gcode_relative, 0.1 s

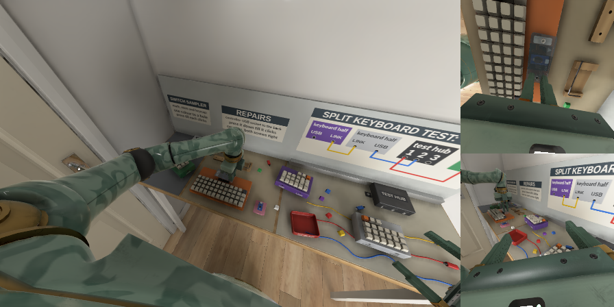R 351 -366 165, 65 76 -9, 75 -61 24, 110. L 475 156 51, 0 0 -100, 100 -9 0, 13. Base. Head 21 47. Camera 116 28 598, 64 24 -73, 36 -93 0

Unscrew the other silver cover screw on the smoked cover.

T2 G91 G1 X0.5 Y0.1 Z-0.1 A0.0 B0.0 C-12.0 S13.4
